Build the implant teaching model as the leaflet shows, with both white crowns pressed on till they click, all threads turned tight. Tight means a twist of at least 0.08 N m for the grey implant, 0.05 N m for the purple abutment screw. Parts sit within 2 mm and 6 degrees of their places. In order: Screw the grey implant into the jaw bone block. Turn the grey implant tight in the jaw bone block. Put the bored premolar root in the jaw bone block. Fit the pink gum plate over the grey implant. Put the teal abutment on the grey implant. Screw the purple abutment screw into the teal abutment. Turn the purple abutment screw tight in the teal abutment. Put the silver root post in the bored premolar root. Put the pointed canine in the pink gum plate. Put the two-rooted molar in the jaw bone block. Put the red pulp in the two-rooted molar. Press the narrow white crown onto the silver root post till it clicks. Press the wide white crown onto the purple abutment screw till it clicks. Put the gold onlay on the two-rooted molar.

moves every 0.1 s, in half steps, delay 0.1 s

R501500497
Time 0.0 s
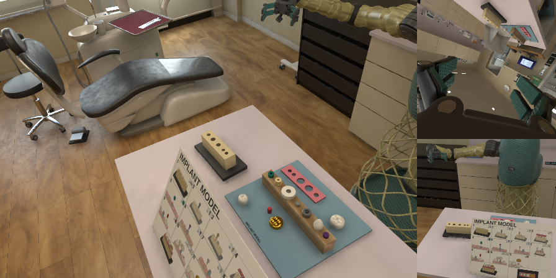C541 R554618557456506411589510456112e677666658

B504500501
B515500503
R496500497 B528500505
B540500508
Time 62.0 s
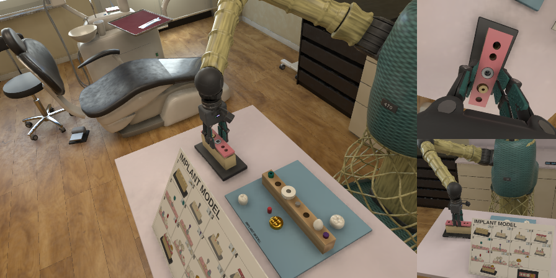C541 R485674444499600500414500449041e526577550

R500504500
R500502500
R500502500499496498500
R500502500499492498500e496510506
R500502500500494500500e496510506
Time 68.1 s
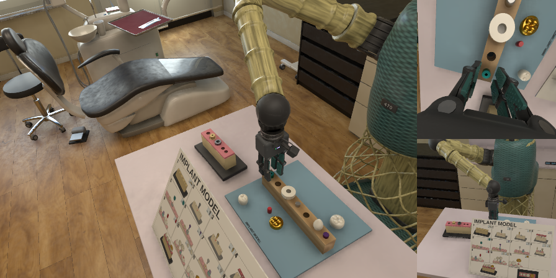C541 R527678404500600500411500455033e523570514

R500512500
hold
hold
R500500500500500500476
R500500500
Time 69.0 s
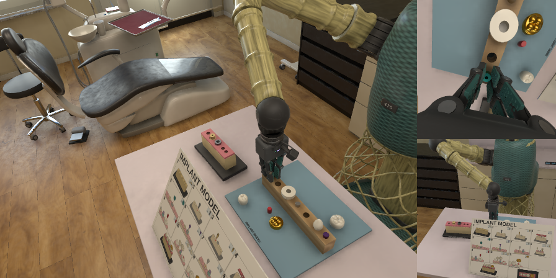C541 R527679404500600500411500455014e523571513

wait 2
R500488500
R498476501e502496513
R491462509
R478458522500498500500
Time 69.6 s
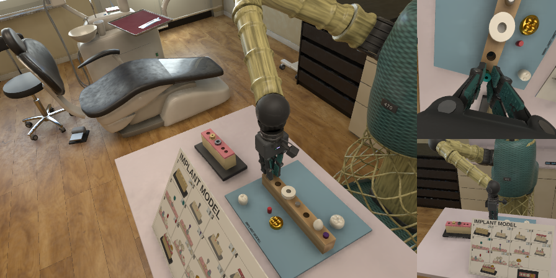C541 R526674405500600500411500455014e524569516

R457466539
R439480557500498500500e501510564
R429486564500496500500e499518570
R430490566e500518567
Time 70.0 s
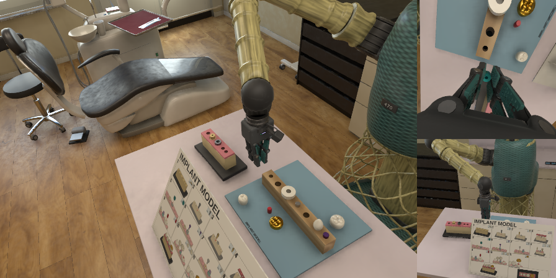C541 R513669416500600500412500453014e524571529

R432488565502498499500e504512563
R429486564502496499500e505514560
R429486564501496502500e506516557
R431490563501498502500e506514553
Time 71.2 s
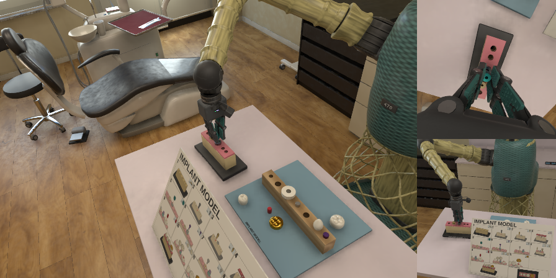C541 R486667442500600500414501449014e526578551

R500510500
R502518499
R502520499
R500518500
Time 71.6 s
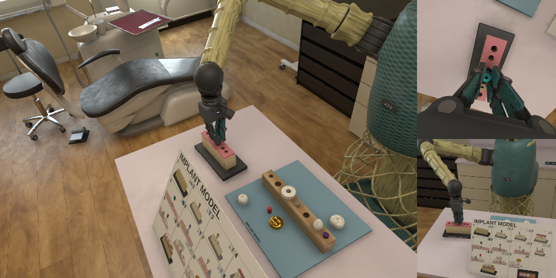C541 R486671442501600500414501449014e525579550

R500512500
R500512500498500501500
hold
R500512500500500500500
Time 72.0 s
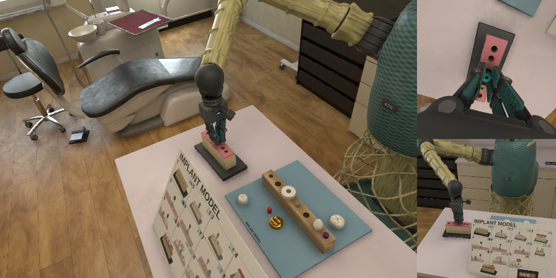C541 R486671442500600500414500449014e525579551

hold
R500506500
R498502501
Re497508504
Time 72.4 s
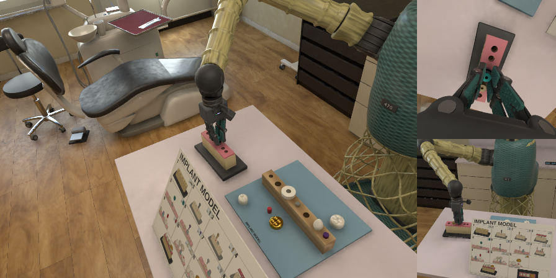C541 R486671442500600500414500449014e525578550

R497502499
R499502498
hold
R501500497
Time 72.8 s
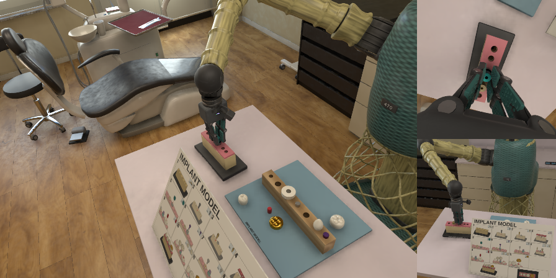C541 R486671442500600500414500449014e525579551

hold
R503500501
R503500501
hold
R501498502
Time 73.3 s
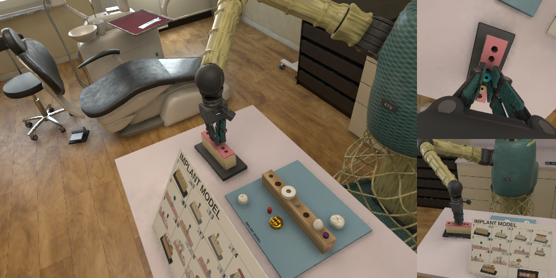C541 R486671442500600500414500449014e525579551

R498500501
R498500501
R500502500
hold
R500502500
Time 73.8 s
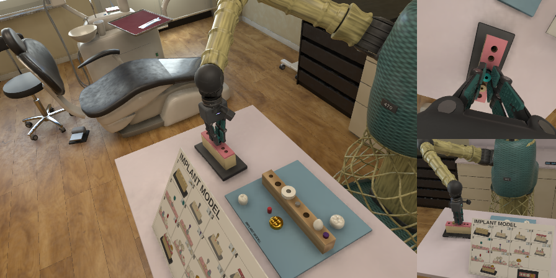C541 R486671442500600500414500449014e525579551

hold
hold
R500504500
R500506500
hold
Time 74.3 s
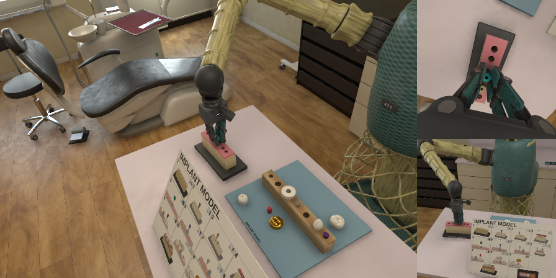C541 R486672442500600500414500449014e525579551

R500502500
hold
hold
R500502500500500500510
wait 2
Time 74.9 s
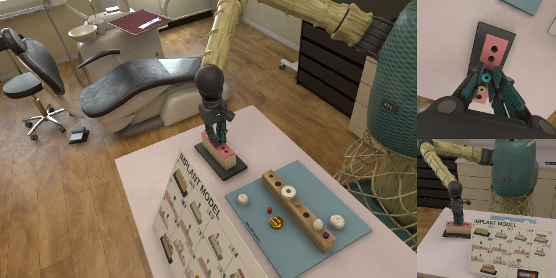C541 R486672442500600500414500449024e525580551

hold
R502494499
R502484499
R502478499
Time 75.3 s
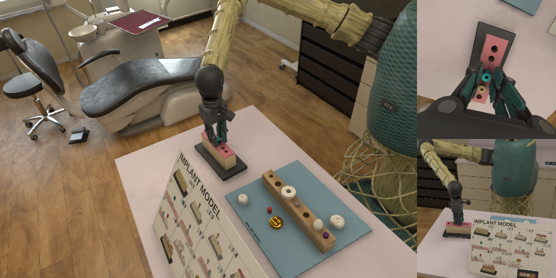C541 R486671442500600500414500449024e525579551

R502476499
R499482498
R499490498
hold
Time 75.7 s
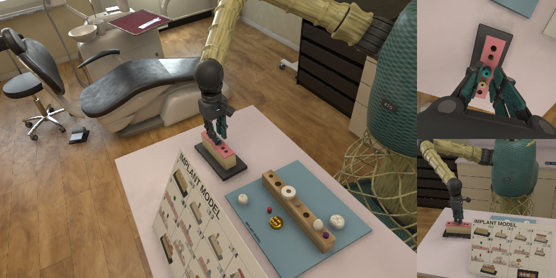C541 R486667442500600500414500449024e526577551

hold
R505494493499500503504
R513488482496500506500e502496499
R531490458490500512500e502492495
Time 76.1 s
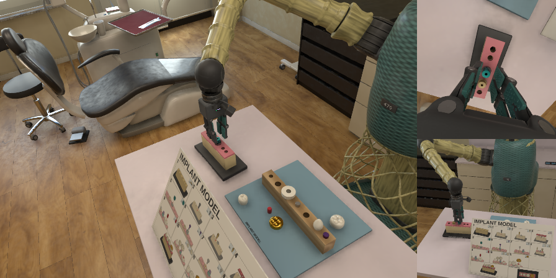C541 R487666440498600498414497449028e526576551

R548498434485502519500e503484483
R559498413479502526500e505474469
R568498399477502529500e505466455
R575496394476502528500e502464441
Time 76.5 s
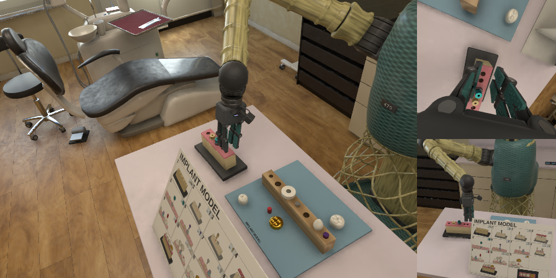C541 R499665422480597485416475452028e527571544

R577498395478502522500e500468428
R576500396481500512500e498476419
R576500396486500503500e496484411
R577498395488500499500e496490406
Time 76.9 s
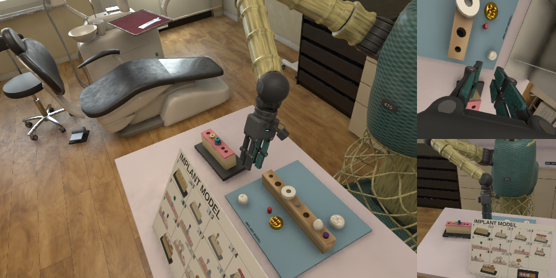C541 R516665399470591473418461458028e527565526

R577500395491500495500e497496403
R576500396497500490500e499498395
R576500396505500487500e504502386
R576500397515500481500e508510376
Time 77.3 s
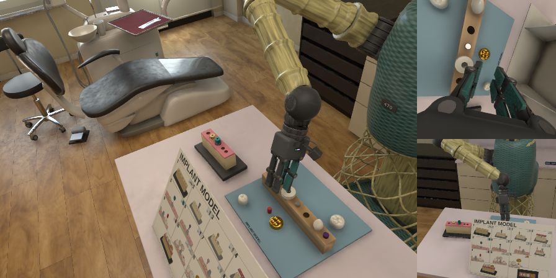C541 R533665376476593472416465459028e527564502

R577500399524500477500e512520367
R577500399528502475500e517530362
R574506405528502475500e520540365
R560522423523502480500e517546386
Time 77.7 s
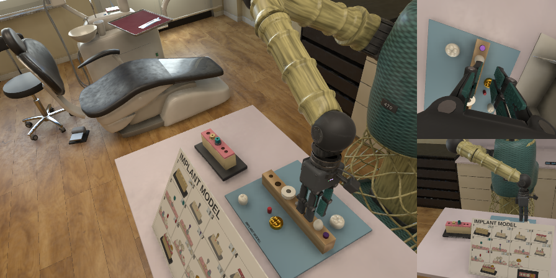C541 R549666355493599492411490455028e531570472

R542538446518500487500
R522542471508500494500
R508536489501500497500
R502518499
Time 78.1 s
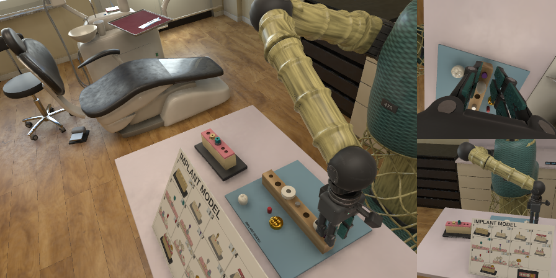C541 R556674346500600500411500455028e533578458

R499506503
hold
R500500500
hold
R500508500
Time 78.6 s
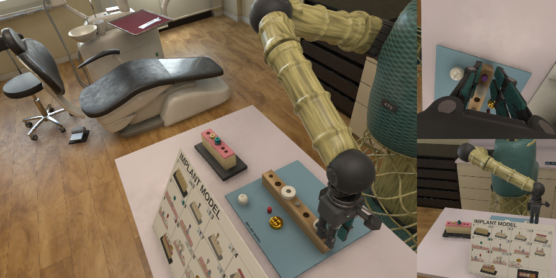C541 R556675347500600500411500455028e533578458

R500518500
R500522500e496514496
R499518498e496514496
R500510500e498508496
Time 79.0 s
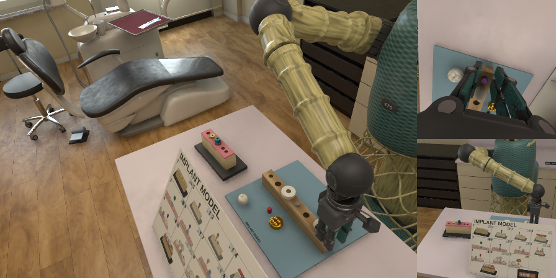C541 R556679347500600500411500455028e532580457

Re499502498
hold
hold
R500500500500500500481
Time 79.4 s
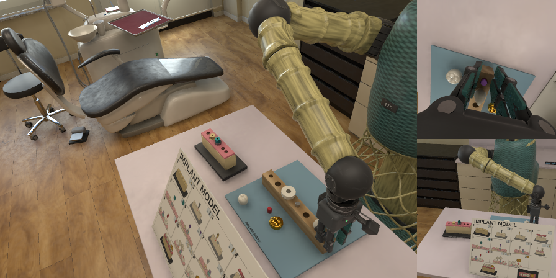C541 R556679347500600500411500455028e532581457

hold
hold
hold
hold
